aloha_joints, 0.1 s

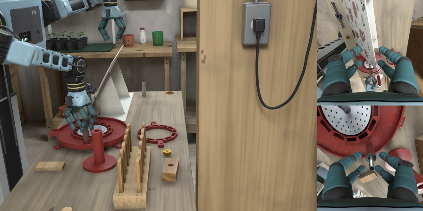R joints 87 49 -114 119 72 -69 93, 382 -167 100, 3 -2 -100, 95 -31 3, 37, tips 19 -26 131, 19 28 131, -19 20 131, -19 -20 131. L joints 107 73 -86 126 107 -103 -123, 364 260 352, 0 -1 -100, 100 1 0, 38, tips 19 27 131, 19 -27 131, -19 -27 131, -19 27 131. Torso joints 753. Base. Camera 947 -1289 596, -23 92 -33, 97 23 -3
[1.873, 1.268, -1.503, 2.206, 1.862, -1.795, -2.153, 0.34, 0.019, 0.027, 0.131, 0.019, -0.027, 0.131, -0.019, -0.027, 0.131, -0.019, 0.027, 0.131, 1.511, 0.854, -1.982, 2.083, 1.264, -1.204, 1.617, 0.33, 0.019, -0.026, 0.131, 0.019, 0.028, 0.131, -0.019, 0.020, 0.131, -0.019, -0.020, 0.131, 0.753, 0.000, 0.000, 0.000]

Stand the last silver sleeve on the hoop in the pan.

[1.873, 1.268, -1.503, 2.206, 1.862, -1.795, -2.153, 0.34, 0.019, 0.027, 0.131, 0.019, -0.027, 0.131, -0.019, -0.027, 0.131, -0.019, 0.027, 0.131, 1.511, 0.854, -1.982, 2.083, 1.265, -1.204, 1.616, 0.29, 0.019, -0.024, 0.131, 0.019, 0.024, 0.131, -0.019, 0.024, 0.131, -0.019, -0.024, 0.131, 0.753, 0.000, 0.000, 0.000]
